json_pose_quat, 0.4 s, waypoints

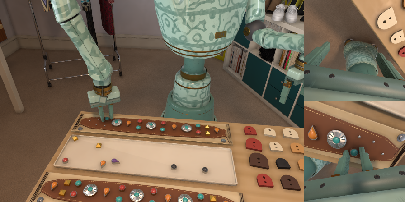R 91 -482 28, 0 -1 -100, -10 -100 1, 24. L 408 171 102, 0 0 -100, 0 -100 0, 110. Base. Camera 845 -683 628, -73 39 -57, 48 88 -1
{"right": {"position": [0.091, -0.482, 0.028], "rotation": [0.004, 0.999, -0.050, 0.002], "gripper": 0.024}, "left": {"position": [0.408, 0.171, 0.102], "rotation": [0.000, -1.000, 0.000, 0.000], "gripper": 0.110}, "base": [0.000, 0.000, 0.000]}

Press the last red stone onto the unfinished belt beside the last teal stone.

{"right": {"position": [0.092, -0.483, 0.043], "rotation": [0.003, 0.999, -0.050, 0.001]}, "left": {"position": [0.408, 0.172, 0.101]}}
